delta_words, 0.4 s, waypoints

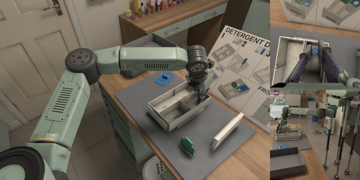R 246 551 521, 31 91 26, 66 -1 -75, 17. Camera 1429, -6 70 71, 100 8 0

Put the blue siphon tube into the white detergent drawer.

R down 6 tipaway 0 close 16
